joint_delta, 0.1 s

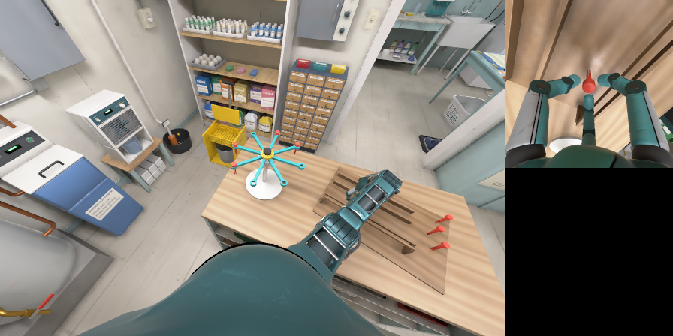R joints 49 47 52 12 -61 161, 488 -445 873, 0 0 -100, -84 54 1, 33, tips 0 -25 152, 22 12 152, -22 12 153. Torso joints 673. Base. Head 3 52. Camera 105 4 1561, 62 4 -79, 6 -100 0

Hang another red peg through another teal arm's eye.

R500499496501505499499t500500500i500500500m500500500 B500500500 E500500
